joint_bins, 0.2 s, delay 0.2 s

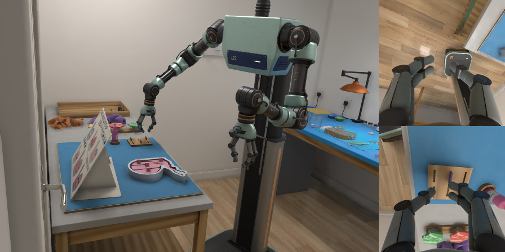R joints -33 58 91 56 -52 13, 284 -539 98, 9 -2 -100, 98 -19 9, 24, tips 0 -21 146, 12 20 147, -12 20 147. L joints 8 10 107 11 -115 93, 443 280 236, 0 0 -100, 0 -100 0, 30, tips 0 24 146, 12 -23 147, -12 -23 147. Torso joints 923. Base. Camera 1369 973 691, -66 -70 -29, -74 67 8

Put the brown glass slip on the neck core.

132 122 118 130 129 122 49 128 128 128 128 128 128 128 128 128 128 128 128 128 128 128 60 128 128 128 128 128 128 128 128 128 128 128 128 128
